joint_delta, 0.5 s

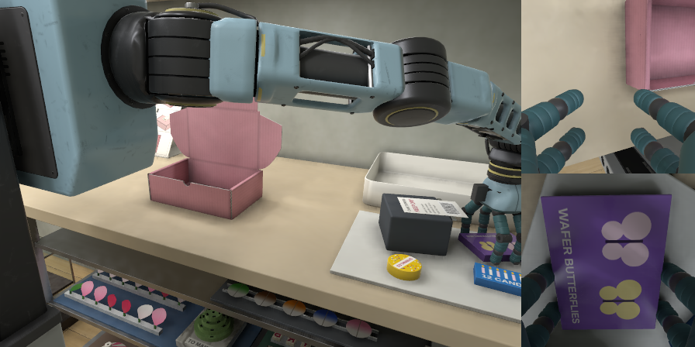R joints 84 61 -116 34 -64 70 -59, 459 -636 873, 0 0 -100, -89 -46 0, 79, tips 19 -48 132, 19 47 131, -19 48 131, -19 -48 131. L joints 121 86 -117 132 -77 71 -49, 379 235 1025, 12 -34 -93, -6 -94 34, 39, tips 19 28 131, 19 -27 131, -19 -28 131, -19 28 131. Torso joints 725. Base. Camera -280 -494 1223, 85 40 -33, 43 -90 1

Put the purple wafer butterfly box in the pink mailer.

R574482504416473598451485t500505501i500490501m500491501r500510501 L500501500501500500500500t500500500i500500500m500500500r500500500 B500500500
